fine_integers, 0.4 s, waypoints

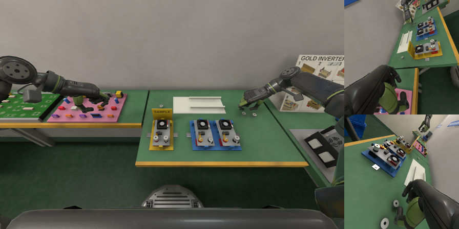R 517 -402 31, 0 0 -100, 0 100 0, 16, tips 17 25 107, 17 69 108, 7 43 74, -10 41 66, -21 39 60. L 421 302 149, 0 0 -100, -57 82 0, 15, tips 17 -26 106, 17 -68 108, 6 -44 74, -10 -40 66, -21 -39 60. Base. Head 0 50. Camera 99 0 496, 64 0 -77, 0 -100 0
51740,-40170,3096,60,31408,-11,1613,1675,2483,10655,1719,6873,10806,669,4318,7369,-957,4058,6558,-2141,3930,5960,42074,30244,14861,9386,-29946,-5,1463,1707,-2609,10620,1734,-6791,10761,637,-4352,7374,-976,-4039,6633,-2133,-3920,5971,0,0,0,-16,8724

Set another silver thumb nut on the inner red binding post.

51692,-40126,328,60,31413,-14,1624,1668,2468,10654,1721,6879,10802,670,4319,7380,-959,4071,6543,-2112,3925,5878,42073,30252,14862,9385,-29941,13,1507,1701,-2604,10620,1696,-6824,10809,638,-4364,7356,-980,-4049,6633,-2077,-3900,5923,1,-9,3,-20,8724
